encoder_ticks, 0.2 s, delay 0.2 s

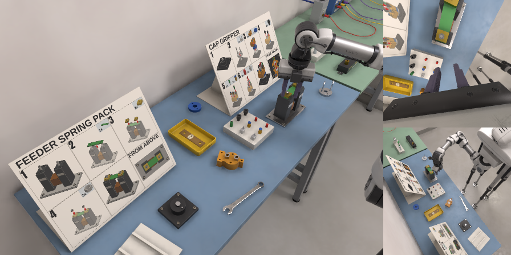R joints 83 110 -72 105 -65 101 88, 641 -187 1057, 1 0 -100, -87 -50 -1, 32. Torso joints 581. Base. Camera 305 697 1736, 48 -53 -69, -74 -67 0
2987,3304,1232,3247,1303,3193,3054,32,581,0,0,2048

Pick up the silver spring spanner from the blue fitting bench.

2904,3255,1284,3377,1310,3206,2775,32,580,0,0,2048
